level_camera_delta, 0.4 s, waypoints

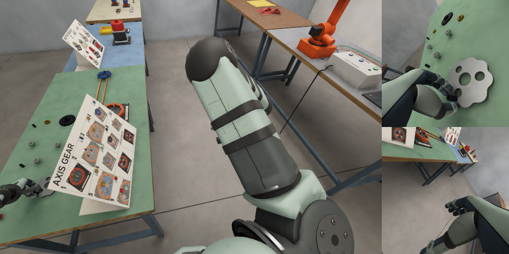R 118 557 434, 0 100 -1, -39 0 92, 81, tips 13 -10 103, 18 89 104, 3 90 105, -11 90 102. L -639 703 254, 1 100 0, 62 0 -78, 22, tips 13 -22 104, 20 -56 105, 5 -57 105, -8 -34 56. Base. Head -33 49. Camera 730, 0 76 65, 100 0 0

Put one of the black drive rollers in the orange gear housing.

R500500500t500500500i500500500r500500500 L498499498500500500499t500499500i500502500m500501500r500500500 B500500500
